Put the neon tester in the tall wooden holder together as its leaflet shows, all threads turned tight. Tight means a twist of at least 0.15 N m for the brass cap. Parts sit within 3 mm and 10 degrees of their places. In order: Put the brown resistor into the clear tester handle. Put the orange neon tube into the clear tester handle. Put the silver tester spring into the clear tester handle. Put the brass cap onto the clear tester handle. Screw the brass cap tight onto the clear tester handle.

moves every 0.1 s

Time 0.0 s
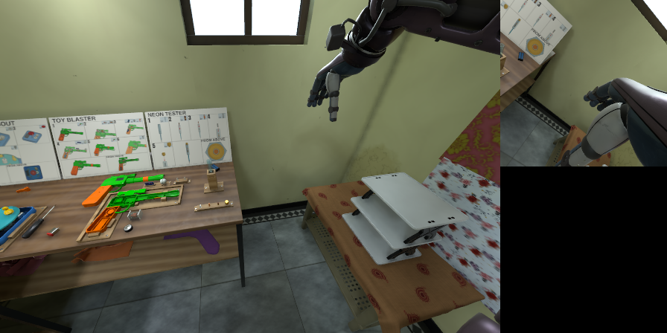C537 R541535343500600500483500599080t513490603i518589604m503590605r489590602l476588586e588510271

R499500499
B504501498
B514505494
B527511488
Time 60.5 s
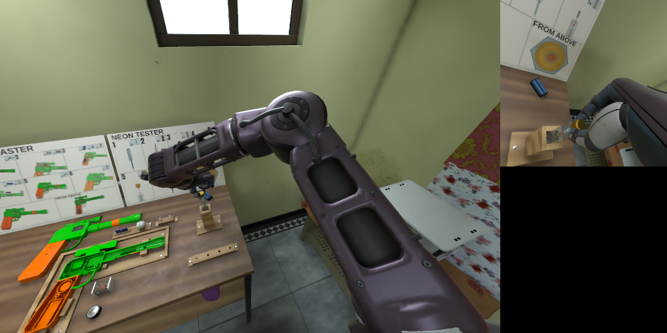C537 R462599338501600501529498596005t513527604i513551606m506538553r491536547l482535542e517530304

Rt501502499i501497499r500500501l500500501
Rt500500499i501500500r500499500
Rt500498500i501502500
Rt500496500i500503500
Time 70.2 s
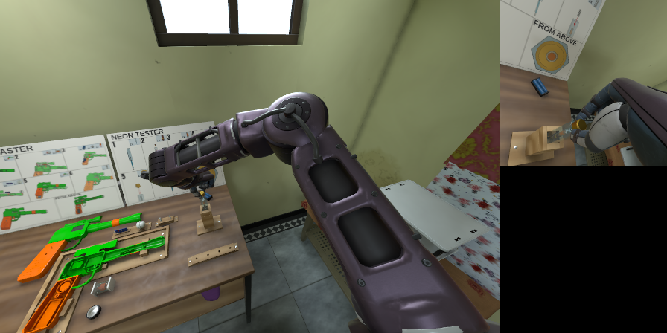C537 R462599338500600500529499596003t511528604i514551605m505537553r492535547l482535543e518530304

Rt503507498i500492497
Rt503505499i500493498r500501500
Rt501503499i501496499
Rt499501500i501500500r500499500
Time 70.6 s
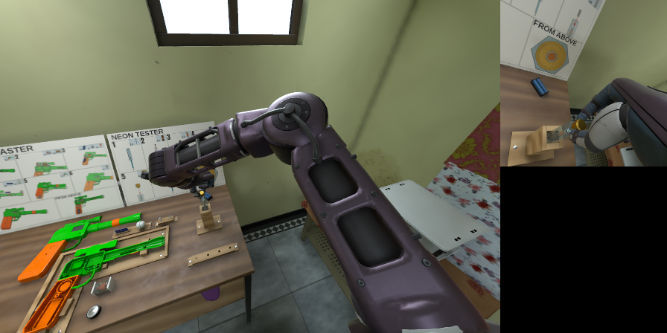C537 R462599338501600501529499596005t512527604i513551605m505537553r492536547l482535542e517530304

Rt499499500i500502500r500499500
Rt499498500i500502500
hold
hold
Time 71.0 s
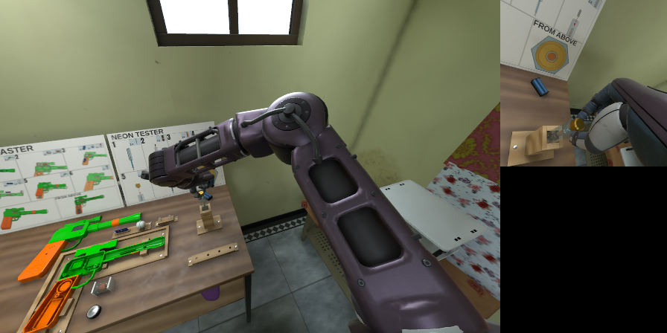C537 R462599338501600501529499596008t511525604i514554605m505537553r492535547l482535542e517530304

Rt501499500i500501500m500499503r500500501l500499502
Rt501499500i499501500m500499506r500499503
R500500500500488500500i499501500m500499506r500499506l501498505
R500500500500465500500i499501500m500498503l500499503e528494505
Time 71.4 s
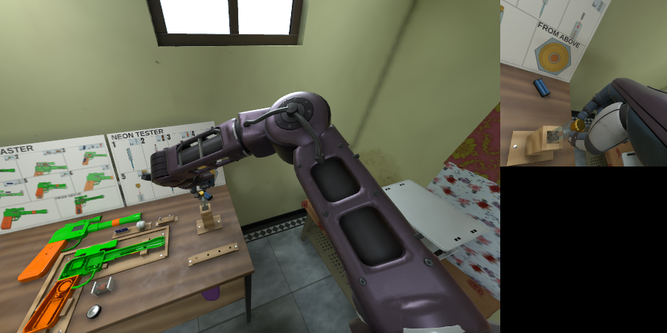C537 R462599338501600501520499598009t512524604i513555605m505536558r492534551l482534546e519530305

R500500499499446500500m500500504l501498503
R501499498499437500500m500501503r500499502l500499502e550500508
R500500498499437500500r500500502l501499502
R500499499500442500500
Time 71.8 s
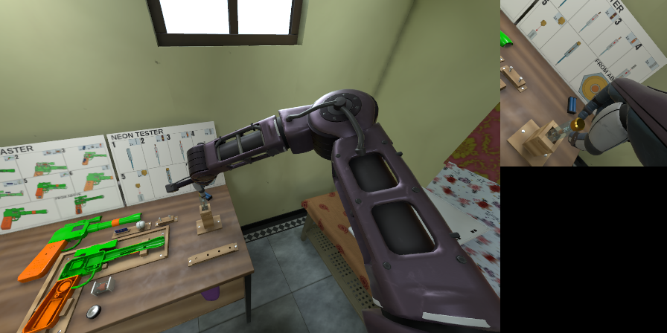C537 R462599338501600500444501583009t512524604i513556606m506536562r492534554l482532549e535530307

R499500499500448500500m500500501r500500501l500500501
R499499499500451501500r500500501
R499500499499453501500e516528508
R499499500499454500500l500501501
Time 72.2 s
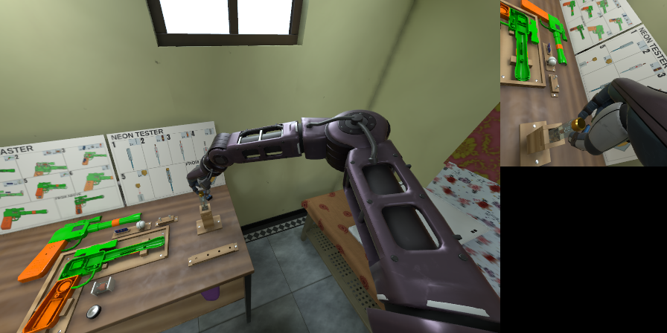C537 R462599338501600500406501534009t512524604i513556606m506536562r492534555l482532549e545538310

R498499500500451500500
R499500499500447500500
R499501499500442500500
R499501498499438500500e449520500
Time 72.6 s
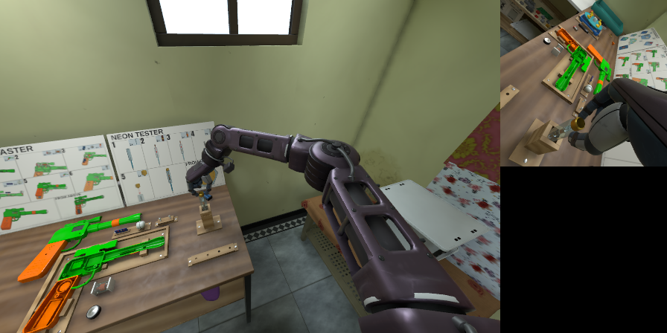C537 R462599338501600501406501466009t512524604i513556606m506536562r492534556l482533550e540553313

R498500497499452500500
R498498497500474500500
hold
hold
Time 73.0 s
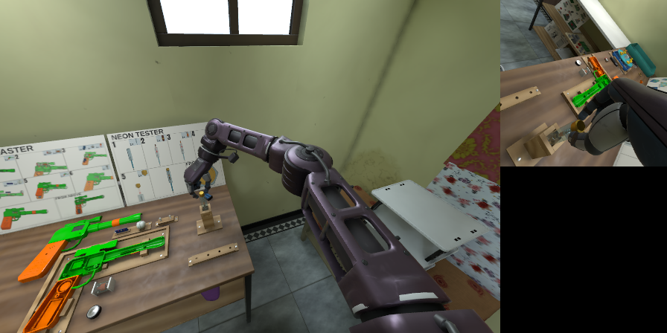C537 R462599338500600500422500437009t512524604i513556606m506536562r492534556l482533550e528555312

hold
R499500500500500500500t500504501i500494500e499495499
R499500500500503500500e502494500
R500500500500518500500t501504500i501494500e521491501
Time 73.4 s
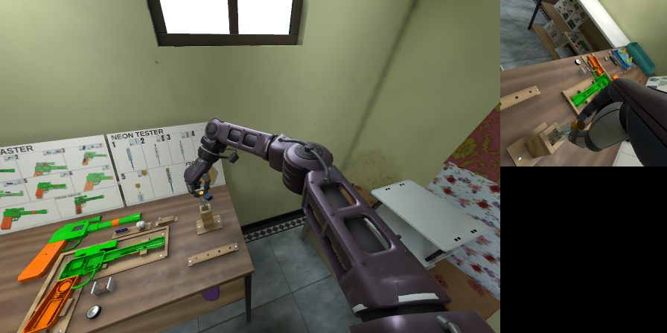C537 R462599338500600500421500439005t512526605i513552606m506536562r492534556l482533550e528554312

R502500500501534500500
R502500500501545500500t501508497i501492497m500500499r500500499l500500499
R501500499500548500500t501514495i502486494m500500497r500500497l500500498e535472496
R500500499500549501500t502517494i503482492l501500498
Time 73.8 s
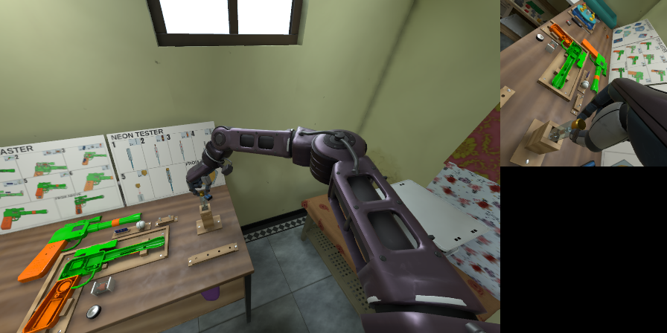C537 R462599338501600500400502491003t512528604i513551605m506536561r492534554l482533549e541548312

R500500498501549501500i503482493m500500497l501500498
R499499498501547501500t502515495m500500497r500500498l501500498e488439481
R499499498501544501500i503483494r500500498
R499499498501542501500m500500497r500500498l500500498
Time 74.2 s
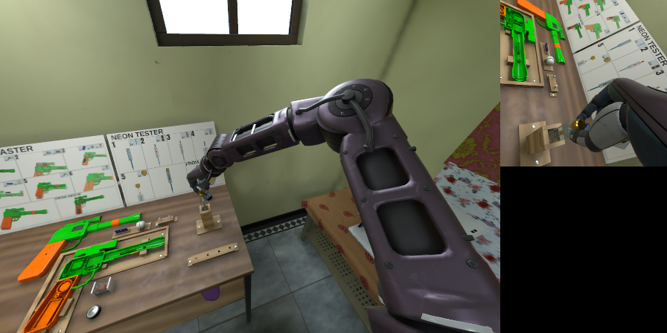C537 R462599338500600501413500549003t512528604i513551605m506537557r492534551l483533547e538526306

R500499498500538500500e440446459
R500499499500538500500t503516495m500500497r500500498l500500498e452468468
R500499499500541500500e474491487
R499499499501546501500e489506502
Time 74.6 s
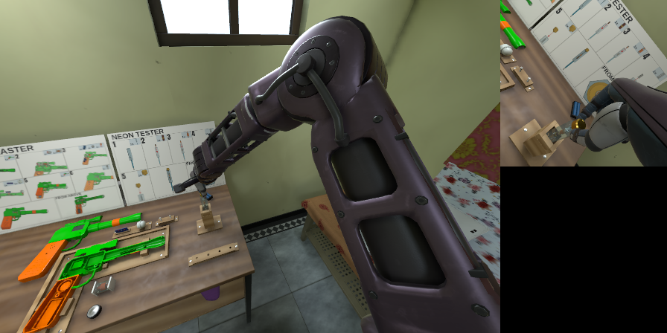C537 R462599338501600500448500586003t512528604i513551606m506537554r492534549l482533545e521512295

R499499499501549501500m500501498r500501498l500501498e492517511
R498499499501549500500e490524514
R498499500500549500500e487530515
R499500500500545500500e486532514
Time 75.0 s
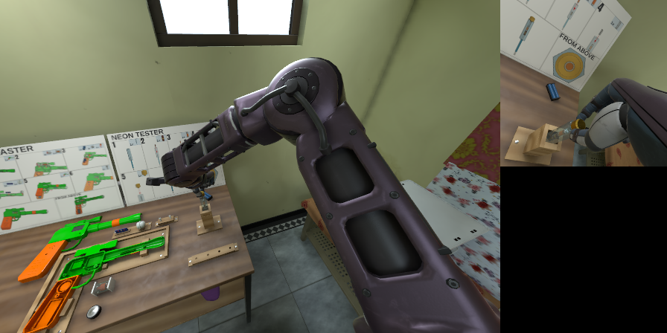C537 R462599338500600500510500600004t512528604i513551606m506538553r492535548l482534543e518520299

R500500499500531500500t503516494r499501499l500501500e489525510
hold
hold
R499500499500500500500
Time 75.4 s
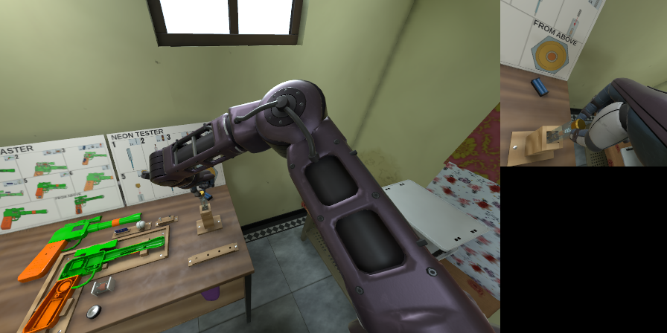C537 R462599338500600500529500596004t512528604i513551606m506538553r491535547l482535543e515526302

R499500499
hold
hold
Rt502508498i501491497
Rt500499500i500499500
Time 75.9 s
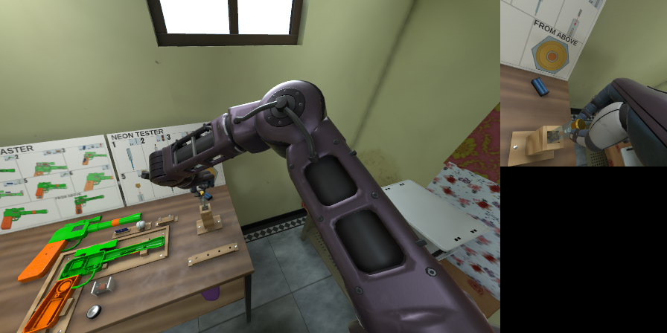C537 R462599338500600500529500596004t512528604i513551606m506538553r491535547l482535543e515526302

Rt500498500i500502500
Rt500496500i500504500
hold
hold
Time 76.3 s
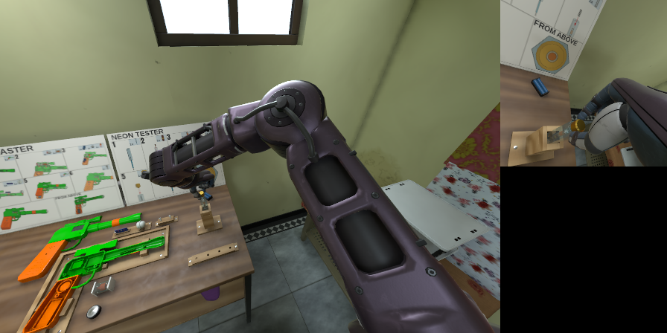C537 R462599338500600500529500596009t512524604i513554606m506538553r491535547l482535543e515526301

Ri500502500m500499504r500498502l500500502
Rm500498506r500499505l500498504
R500500499500488500500t501500500m500498506l500499503e514504507
R500500499500465500500m500500502r500500503l501499504
